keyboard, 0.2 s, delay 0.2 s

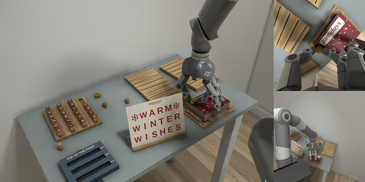R 204 623 783, 0 100 0, 92 0 -38, 19, tips 0 -23 175, 30 102 174, 0 19 177, -30 94 176. Base. Camera 692, -1 60 80, 100 2 0

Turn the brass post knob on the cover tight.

> z4 thumb 0 -9 2 index 0 -4 2 middle 0 13 3
